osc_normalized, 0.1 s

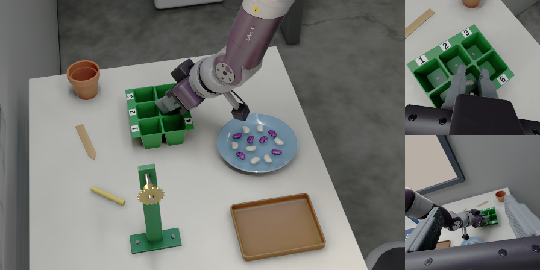R 448 13 412, 61 74 -29, 73 -67 -16, 94. L 598 229 60, 67 1 -74, 0 -100 -1, 21. Camera 17 929 926, 40 -56 -73, -82 -57 -2

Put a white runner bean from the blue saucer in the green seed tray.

[0.000, 0.000, 0.000, 0.000, 0.000, 0.000, -1.00, -0.004, -0.001, 0.009, 0.000, 0.000, 0.004, 0.29]
